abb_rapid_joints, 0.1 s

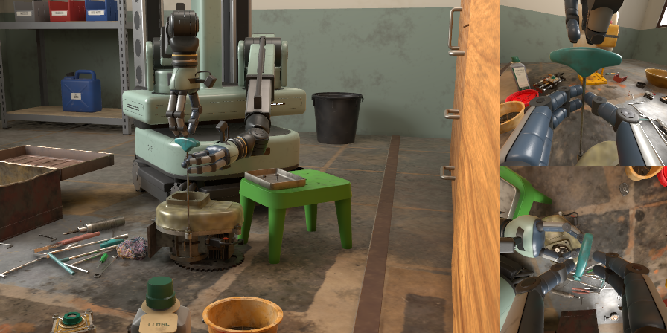R joints 18 98 199 0 -98 36, 633 -360 366, 0 0 -100, 58 -81 0, 26, tips 0 -22 145, 12 21 147, -12 21 147. L joints -31 69 200 106 -41 -26, 631 -353 277, 34 -93 -11, -94 -34 0, 1, tips 0 9 145, 12 -9 147, -12 -9 146. Torso joints 18. Camera 1989 -900 585, -87 45 -21, 46 89 0
T_ROB_R: MoveAbsJ [18.1,97.7,199.0,0.2,-97.7,36.3], vmax, fine, tool0;
T_ROB_R: g_MoveTo 26.0;
T_ROB_R: Set_thumb [0.0,-22.1,145.3];
T_ROB_R: Set_index [11.5,20.9,146.7];
T_ROB_R: Set_middle [-11.5,21.2,146.9];
T_ROB_L: MoveAbsJ [-30.6,68.9,200.4,105.8,-41.0,-25.5], vmax, fine, tool0;
T_ROB_L: g_MoveTo 0.6;
T_ROB_L: Set_thumb [0.0,8.9,145.3];
T_ROB_L: Set_index [11.5,-8.8,146.5];
T_ROB_L: Set_middle [-11.5,-8.8,146.3];
Set_torso [17.6];

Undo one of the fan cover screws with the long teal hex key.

T_ROB_R: MoveAbsJ [18.1,96.3,197.1,0.2,-96.2,50.8], vmax, fine, tool0;
T_ROB_R: Set_thumb [0.0,-22.2,145.3];
T_ROB_R: Set_index [11.5,21.4,146.7];
T_ROB_R: Set_middle [-11.5,21.8,146.9];
T_ROB_L: g_MoveTo 0.1;
T_ROB_L: Set_thumb [0.0,3.1,143.0];
T_ROB_L: Set_index [11.5,-4.5,144.8];
T_ROB_L: Set_middle [-11.5,-5.6,144.9];
